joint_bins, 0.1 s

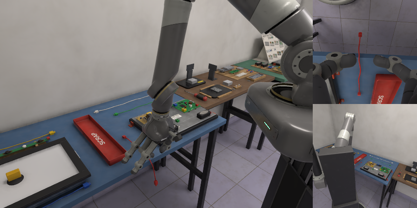R joints 30 46 14 130 -88 14 21, 433 -112 885, 5 -4 -100, 77 64 1, 29, tips 0 -27 157, 30 125 157, 0 26 160, -30 125 156. Torso joints 919. Base. Camera 441 544 1447, 0 -89 -46, -100 -1 3

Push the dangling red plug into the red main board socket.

129 131 128 130 96 128 155 49 128 128 128 128 128 128 128 128 128 128 128 128 128 128 128 128
